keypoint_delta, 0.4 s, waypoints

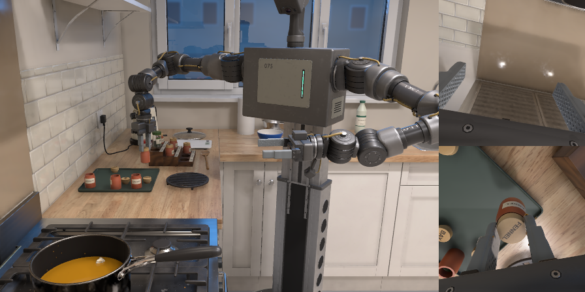R -327 467 1705, 0 100 0, 54 0 84, 32. L 126 286 1050, -100 3 -1, 1 0 -100, 109. Base. Camera 1496, 0 26 97, 100 -1 0

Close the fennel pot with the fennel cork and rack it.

R499501500507499510494499489 L499500500 B500500500
